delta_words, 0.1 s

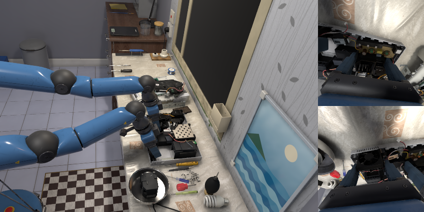R 63 773 704, 41 91 8, -20 0 98, 71. L 62 774 860, 26 97 6, -20 -1 98, 83. Camera 1550, 6 62 78, 99 -10 0

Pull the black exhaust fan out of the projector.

R right 1 up 11 tipaway 0 close 9 L down 2 near 1 tipaway 0 close 10
